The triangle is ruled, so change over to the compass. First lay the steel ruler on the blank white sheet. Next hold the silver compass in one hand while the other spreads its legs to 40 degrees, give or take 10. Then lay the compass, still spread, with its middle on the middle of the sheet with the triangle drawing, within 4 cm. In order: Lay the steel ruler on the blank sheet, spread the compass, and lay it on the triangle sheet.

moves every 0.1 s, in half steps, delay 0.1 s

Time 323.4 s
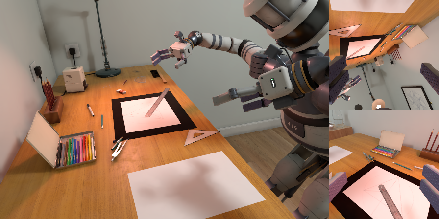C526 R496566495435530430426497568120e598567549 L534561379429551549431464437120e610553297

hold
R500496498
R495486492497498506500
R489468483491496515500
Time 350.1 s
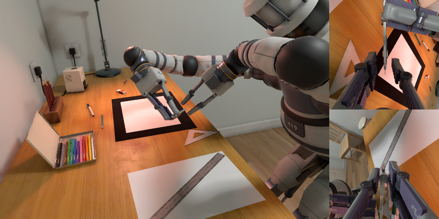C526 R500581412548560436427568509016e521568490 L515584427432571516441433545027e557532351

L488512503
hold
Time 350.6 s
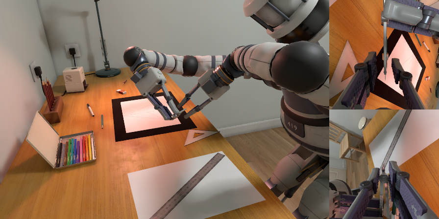C526 R500581412548560436427568509016e521568490 L513586427432571516441433545027e556533351

hold
hold
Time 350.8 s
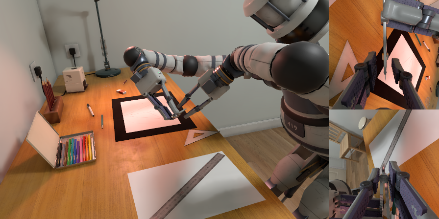C526 R500581412548560436427568509016e521568490 L513586427432571517441433545026e556533351

hold
hold
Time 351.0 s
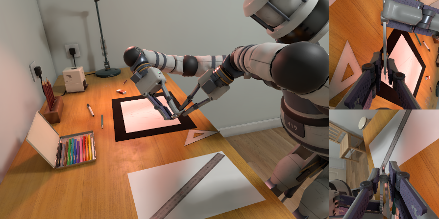C526 R500581412548560436428568509016e521568490 L513586427432571517441433545004e556533351

hold
L504496498506504496500
L508490495511510491500
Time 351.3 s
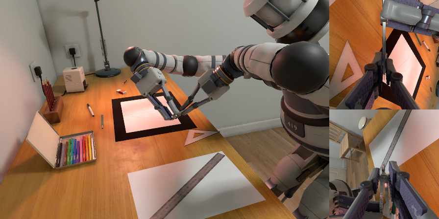C526 R500581412548560436428568509016e521568490 L513586427432571517441433545003e556533350

L511484491517518487500
L513482489521524484500
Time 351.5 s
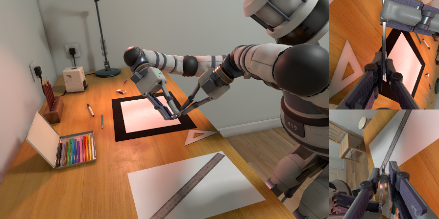C526 R500581411548560435428568509016e521569490 L514585427435573524441433545003e557535345

L513480487525526482500
R498500500502500500500 L513478485525526482500
